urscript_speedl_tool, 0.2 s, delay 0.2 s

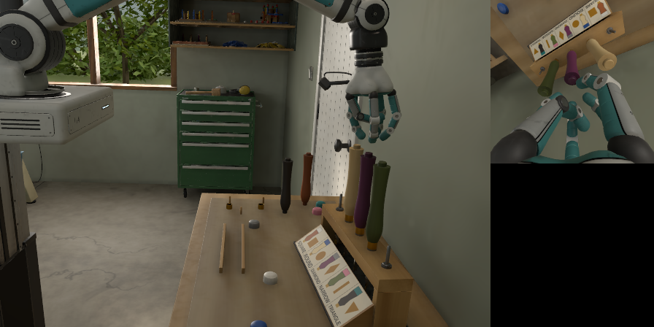R 284 188 930, 12 99 -4, 97 -11 22, 38, tips 0 27 104, 23 -8 146, 16 22 147, -16 22 146, -24 -8 147. Base. Camera 1418, 1 27 96, 100 -3 0

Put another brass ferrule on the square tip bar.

speedl(in_tool([0.025, -0.012, -0.003, 0.00, 0.00, 0.00]), a=5)
rq_move(194)
set_thumb([0.000, -0.005, 0.005])
set_index([0.000, 0.000, 0.000])
set_middle([0.000, 0.000, 0.000])
set_ring([0.000, 0.000, 0.000])
set_little([0.000, 0.000, 0.000])
set_base([0.000, 0.000, 0.00])
